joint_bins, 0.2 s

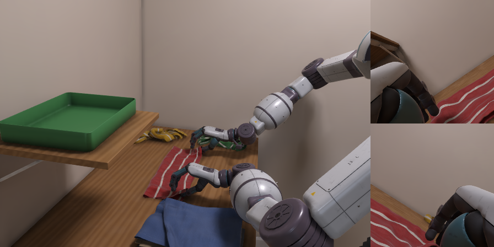R joints 62 68 -89 97 -50 -42 132, 717 -443 39, 65 -1 -76, 76 -2 65, 20, tips 21 38 153, 30 77 154, 6 79 155. L joints 61 24 -89 98 -33 -77 96, 703 -53 35, 64 3 -77, -77 1 -64, 21, tips 21 -37 153, 30 -79 154, 6 -78 154. Torso joints 526. Base. Camera 468 974 669, 20 -92 -33, -97 -23 4

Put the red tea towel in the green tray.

126 130 128 132 127 126 128 44 128 128 128 128 127 129 128 128 128 126 129 128 132 127 126 127 44 128 128 128 128 129 128 128 128 128 128 128 128 128
